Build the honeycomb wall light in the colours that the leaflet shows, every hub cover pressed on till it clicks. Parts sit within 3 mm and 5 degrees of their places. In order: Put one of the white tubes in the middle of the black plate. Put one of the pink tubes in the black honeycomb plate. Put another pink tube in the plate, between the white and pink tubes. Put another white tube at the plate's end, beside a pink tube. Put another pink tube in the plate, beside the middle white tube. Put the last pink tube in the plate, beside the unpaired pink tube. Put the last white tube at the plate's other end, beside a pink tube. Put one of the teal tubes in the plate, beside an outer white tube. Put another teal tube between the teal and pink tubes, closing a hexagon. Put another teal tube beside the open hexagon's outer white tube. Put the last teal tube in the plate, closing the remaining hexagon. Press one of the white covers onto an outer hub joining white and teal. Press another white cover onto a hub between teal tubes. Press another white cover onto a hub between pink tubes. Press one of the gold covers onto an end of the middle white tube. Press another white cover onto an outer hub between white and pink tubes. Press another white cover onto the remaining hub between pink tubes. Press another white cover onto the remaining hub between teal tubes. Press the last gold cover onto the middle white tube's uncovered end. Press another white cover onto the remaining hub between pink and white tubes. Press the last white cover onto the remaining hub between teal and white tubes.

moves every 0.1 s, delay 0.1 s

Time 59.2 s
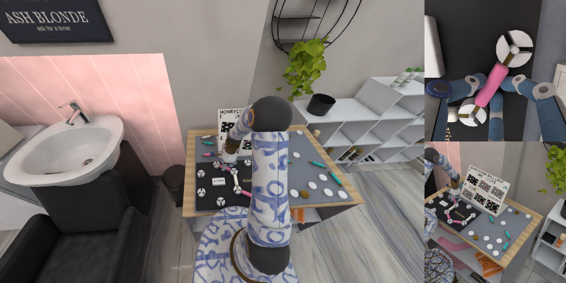C547 R519677364490599499543506590019t500478647i512509645m487509645e533549317 E496547

Rt500498500i502501500m498501500
Rt500498500i503501500m497501500
Rt500494500i508504501m493503501
Ri509504501m492504501
Ri508504502m492503502
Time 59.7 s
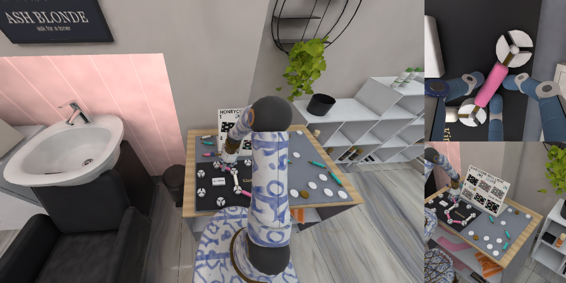C547 R519677364490599499543506590029t500474647i517512645m483511645e533549317 E496547

Ri505502501m495502501
R500499500i503501501m497501501
R500492500i502500500m498501500
R499483501
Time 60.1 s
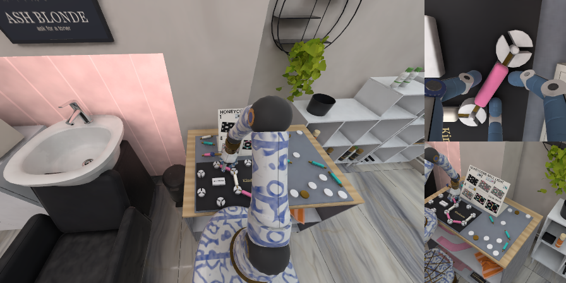C547 R519676364490599499543506590040t500471647i524514647m477514646e533549317 E496547

R493476504500497499500
R484474509501493499500
R473481516502488498500
R464489521502483497500
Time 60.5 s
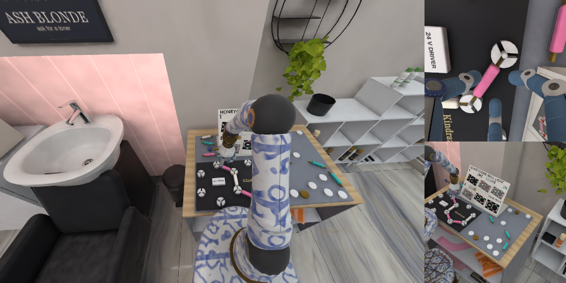C547 R512665369492600499533503594041t500471647i524514646m475514646e530546312 E496547

R461496523501481496500
R461499524501480496500
R463502526501482497500
R467504529501484497500
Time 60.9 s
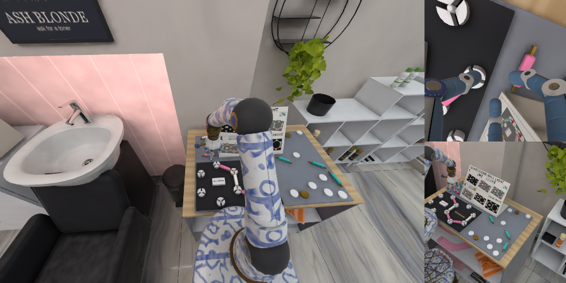C547 R497665378498600499507501600041t500471647i524514646m475514646e523551317 E496547

R478508529501489498500
R489512527501494499500
R497515518
R500516509
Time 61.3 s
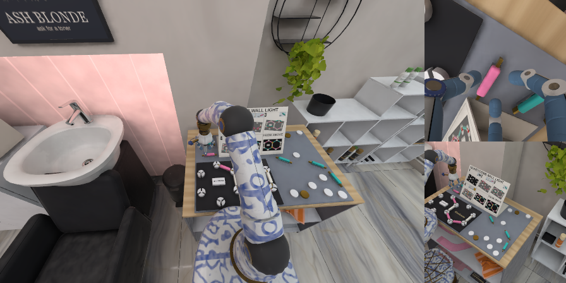C547 R489669390501600499493501600041t500471647i524514646m475514646e517562326 E496547

R500510503
hold
R500500500
hold
R501500500
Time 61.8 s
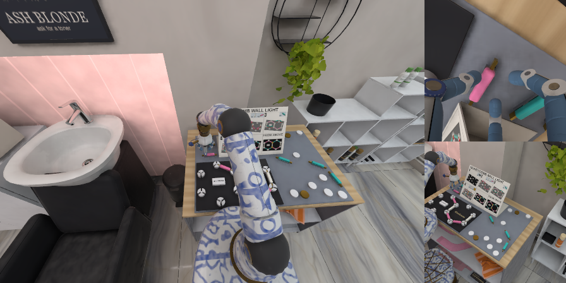C547 R489673391501600500493500600041t500471647i524514646m475514646e516565329 E496547

R503503497501499500500
R506506495
R507508497
R507510499500500501500
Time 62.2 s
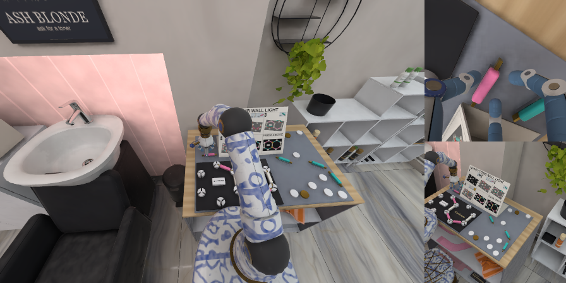C547 R490674390501600501492499600041t500471647i524514646m475514646e516565329 E496547

R507510500
R506508501500499500500
R504505500
hold
